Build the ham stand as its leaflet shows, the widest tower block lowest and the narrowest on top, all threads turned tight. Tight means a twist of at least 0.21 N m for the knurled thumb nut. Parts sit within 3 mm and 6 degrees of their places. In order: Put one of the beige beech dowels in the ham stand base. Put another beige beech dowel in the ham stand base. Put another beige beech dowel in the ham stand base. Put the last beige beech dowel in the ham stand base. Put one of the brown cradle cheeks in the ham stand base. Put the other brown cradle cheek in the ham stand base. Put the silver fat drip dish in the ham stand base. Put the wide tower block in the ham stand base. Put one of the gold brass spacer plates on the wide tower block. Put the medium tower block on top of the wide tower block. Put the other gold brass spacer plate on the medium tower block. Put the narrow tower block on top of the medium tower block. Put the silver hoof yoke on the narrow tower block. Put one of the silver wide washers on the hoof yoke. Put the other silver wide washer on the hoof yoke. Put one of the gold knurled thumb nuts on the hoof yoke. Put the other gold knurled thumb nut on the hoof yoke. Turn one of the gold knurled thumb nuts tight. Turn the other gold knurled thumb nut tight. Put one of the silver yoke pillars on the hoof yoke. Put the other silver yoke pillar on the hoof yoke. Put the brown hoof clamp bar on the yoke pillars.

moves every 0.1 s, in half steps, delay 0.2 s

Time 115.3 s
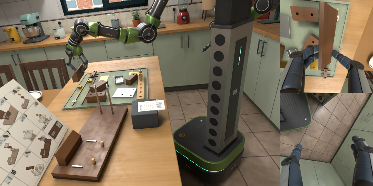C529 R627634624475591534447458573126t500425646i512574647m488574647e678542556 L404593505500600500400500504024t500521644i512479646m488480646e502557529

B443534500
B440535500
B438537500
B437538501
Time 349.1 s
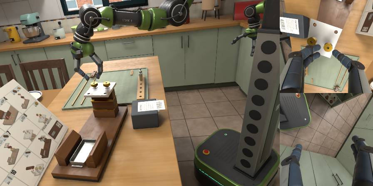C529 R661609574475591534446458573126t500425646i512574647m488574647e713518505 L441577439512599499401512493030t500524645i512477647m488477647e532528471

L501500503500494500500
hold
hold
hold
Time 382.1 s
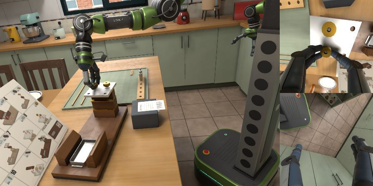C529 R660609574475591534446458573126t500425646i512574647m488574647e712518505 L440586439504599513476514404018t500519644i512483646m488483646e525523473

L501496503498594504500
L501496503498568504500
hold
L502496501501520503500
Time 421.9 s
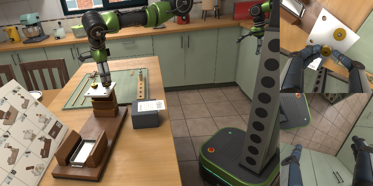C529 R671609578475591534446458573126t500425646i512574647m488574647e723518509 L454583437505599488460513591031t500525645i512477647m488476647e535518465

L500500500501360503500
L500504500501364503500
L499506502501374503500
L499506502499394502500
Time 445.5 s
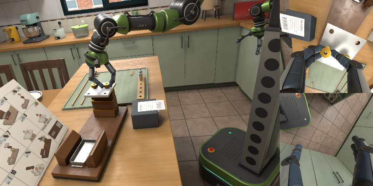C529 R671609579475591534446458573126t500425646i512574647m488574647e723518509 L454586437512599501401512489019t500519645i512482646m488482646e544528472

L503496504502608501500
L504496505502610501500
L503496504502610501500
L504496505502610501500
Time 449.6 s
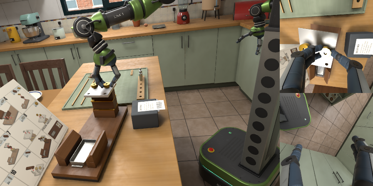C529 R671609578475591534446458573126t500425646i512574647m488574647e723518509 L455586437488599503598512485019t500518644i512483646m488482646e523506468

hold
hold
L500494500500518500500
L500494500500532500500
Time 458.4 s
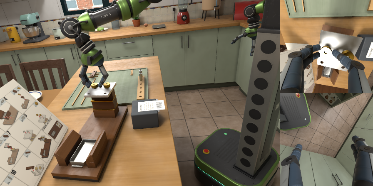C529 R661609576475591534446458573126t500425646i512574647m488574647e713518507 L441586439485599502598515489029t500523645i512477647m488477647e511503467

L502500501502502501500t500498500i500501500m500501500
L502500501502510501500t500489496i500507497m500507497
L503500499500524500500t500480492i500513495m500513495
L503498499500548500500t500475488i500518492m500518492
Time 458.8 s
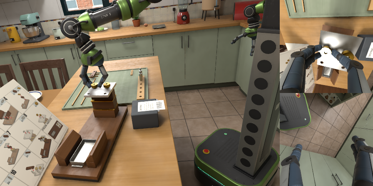C529 R661609576475591534446458573126t500425646i512574647m488574647e713518507 L441586439485599502598515489023t500521646i512481647m488481647e511503467

L500498500498572499500i500518493m500518493
L500496500498592499500t500477490i500519493
L501496503499604497500t500479491i500520492m500515494
L503496504497610496500i500521492m500513495
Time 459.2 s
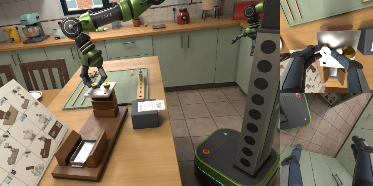C529 R661609576475591534446458573126t500425646i512574647m488574647e713518507 L441586438486599506592515465018t500518644i512480646m488484645e512505468

L503496504496612498500i500523491
L502496505496610498500
L502498505496606498500
L506498506496588498500i500524490m500509496
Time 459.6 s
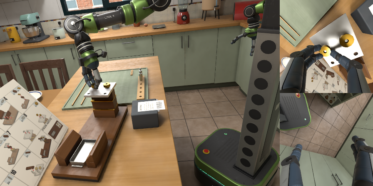C529 R661609576475591534446458573126t500425646i512574647m488574647e713518507 L440586438492599511561514422017t500517644i512479647m488486645e515511471

L510498507498566499500m500505498
L512496507498540499500
L514496508500522500500i500525489m500501499
hold
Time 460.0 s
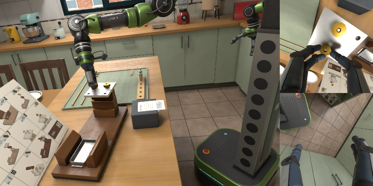C529 R660609576475591534446458573126t500425646i512574647m488574647e713518507 L439586438497599512522512403013t500516643i512479647m488492643e520517473

L515498506t500480491i500521492m500506497
hold
hold
L515498506501518498500
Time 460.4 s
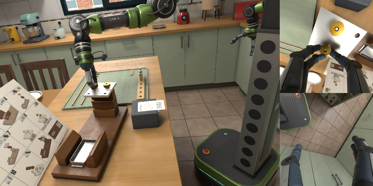C529 R660609576475591534446458573126t500425646i512574647m488574647e712518507 L439586438498599512516512402013t500516643i512478647m488493643e521519473

L515498506501534498500
L515498506501550498500
L515498506501554498500
L515498506501544498500
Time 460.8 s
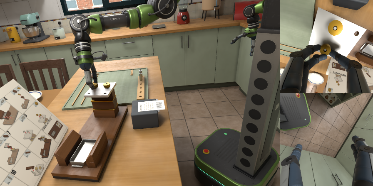C529 R660609576475591534446458573126t500425646i512574647m488574647e712518507 L439586438498599512508512401012t500516643i512478647m488496641e522519474

hold
Lm500498500
hold
hold
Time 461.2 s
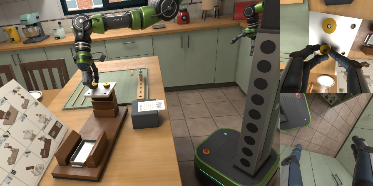C529 R660609576475591534446458573126t500425646i512574647m488574647e712518507 L439586439501599512487512402010t500515643i512477648m488500640e524522474

hold
Lt500486494i500518494m500498501
Lt500495498i500506498m500499500
Lt500501500i500499500
Lt500502500i500498500m500498500
Lt500503500i500497500m500496501
L517494502t500503500i500497500m500494501
L517478502i500498500
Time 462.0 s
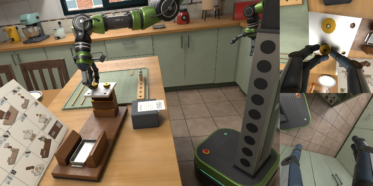C529 R660609576475591534446458573126t500425646i512574647m488574647e712518507 L439586439501599512486512402012t500517644i512475648m488500639e524522474

L516458504501502498500t500502500i500501500m500492502
L518440512500506500500t500500499m500491503
L521432529500512500500t500499500m500490503
L522446561499526502500t500501501i500502500m500489504
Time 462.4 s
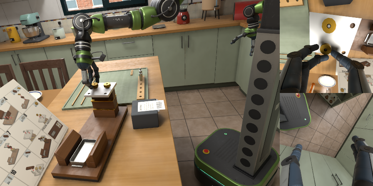C529 R660609576475591534446458573126t500425646i512574647m488574647e712518507 L439584439502599512486512402017t500520644i512473648m488499638e525522474

L529466595497540501500t500503501i500502499m500488504
L537486626497552501500t500504501m500489504
L548496648497562501500t500503501m500492503
L557502657497566501500t500502501i500501500m500495502
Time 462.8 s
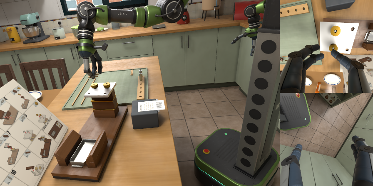C529 R661609576475591534446458573126t500425646i512574647m488574647e713518507 L443575446502599511475511404023t500521644i512475648m488486643e529527478

L564506661497570501500
L569510661498570504500m500498501
L569514659498572504500
L570518657498572504500
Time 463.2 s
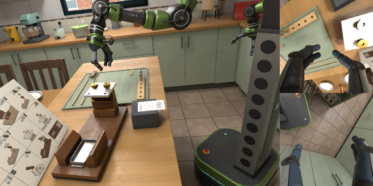C529 R661609576475591534446458573126t500425646i512574647m488574647e713518507 L450576468505600508445509417030t500524645i512476647m488478646e542536488

L570522657498572504500
L573526657498570504500
L577530654500570504500
L578536652499570506500
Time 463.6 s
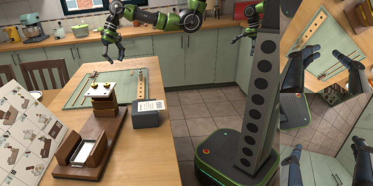C529 R661609576475591534446458573126t500425646i512574647m488574647e714518507 L461578492505600504418507443030t500524645i512477647m488477647e556542494

L580542649499570506500
L580552644499570506500
L578564639502568505500
L570578621502560505500
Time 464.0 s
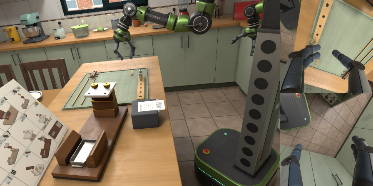C529 R661609576475591534446458573126t500425646i512574647m488574647e714518507 L472583515504600501403504476030t500524645i512477647m488477647e569546497

L558588599503550504500
L541586567503534504500
L529574540
L515548519502510501500
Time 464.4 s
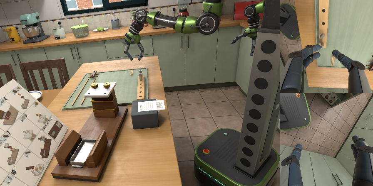C529 R661609576475591534446458573126t500425646i512574647m488574647e714518507 L482592533501600499400501506030t500524645i512477647m488477647e578547496

L508526506
hold
hold
hold
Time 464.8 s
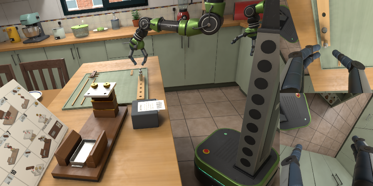C529 R661609576475591534446458573126t500425646i512574647m488574647e713518507 L487603539500600500402500518030t500524645i512477647m488477647e580547496

hold
hold
L500500500
L498500499
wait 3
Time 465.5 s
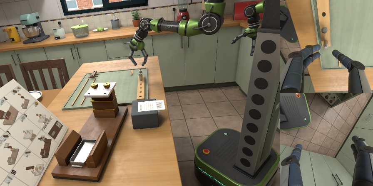C529 R661609576475591534446458573126t500425646i512574647m488574647e713518507 L487604539500600500402500519030t500524645i512477647m488477647e580547496

hold
L501514498
L501530498
L501546498499500502500
L501554498
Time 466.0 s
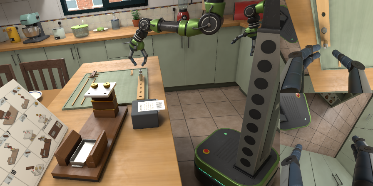C529 R661609576475591534446458573126t500425646i512574647m488574647e713518507 L487605539500600500402500519030t500524645i512477647m488477647e580547496

L500556500
L500550500
L502536501
hold
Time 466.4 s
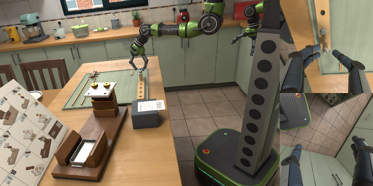C529 R661609576475591534446458573126t500425646i512574647m488574647e713518507 L486612539500600500402500519030t500524645i512477647m488477647e580547496

hold
hold
hold
Lt500497501i500505500m500505500
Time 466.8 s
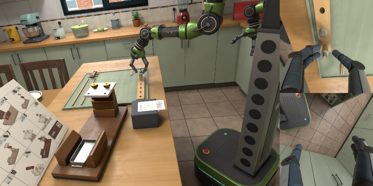C529 R661609576475591534446458573126t500425646i512574647m488574647e713518507 L487616539500600500402500519030t500524645i512477647m488477647e579547496

Lt500496501i500506500
Lt500495500i500506500m500505500
Lt500494500i500506500m500505500
Lt500494500i500506500m500505500
Lt500494500i500506500m500505500
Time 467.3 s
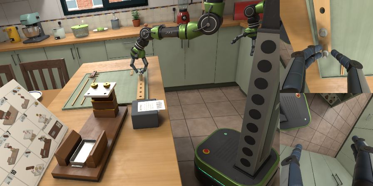C529 R661609576475591534446458573126t500425646i512574647m488574647e713518507 L487616539500600500402500519021t500520646i512482647m488482647e579547496

Lt500494500i500506500m500506500
Lt500494500i500506500m500506500
Lt500498499i500502499m500502499
Lt500495497i500504498m500504498
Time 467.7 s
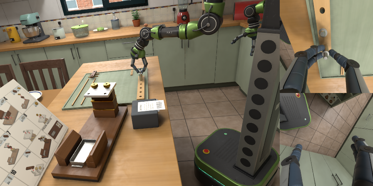C529 R661609576475591534446458573126t500425646i512574647m488574647e713518507 L487616539500600500402500519011t500515646i512487647m488486647e579547496

Lt500491496i500506497m500506497
Lt500491496i500507497m500507497
Lt500491496i500507497m500508497
hold
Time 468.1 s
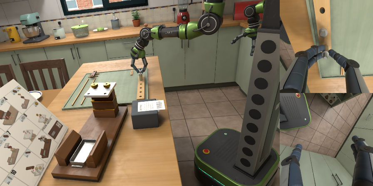C529 R661609576475591534446458573126t500425646i512574647m488574647e713518507 L487616539500600500402500519008t500513645i512489647m488487647e580547496

Lt500492497i500507497
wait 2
L500478500
L501454498
L498416490500496500500
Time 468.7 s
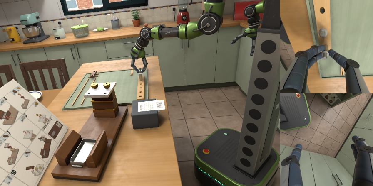C529 R661609576475591534446458573126t500425646i512574647m488574647e713518507 L487616539500600500402500519008t500513645i512489647m488487647e579547496

L496386478500494500500
L490366454500488500500
L483360430500482500500
L477368402500476500500
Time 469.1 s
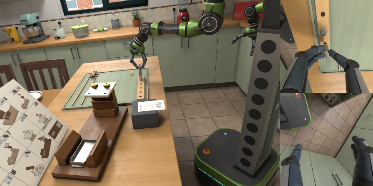C529 R661609577475591534446458573126t500425646i512574647m488574647e713518507 L486607538499600500402499517008t500513645i512489647m488487647e580547496

L471378380501470498500
L466394364501466498500
L462408353498462499500
L460422345498460499500
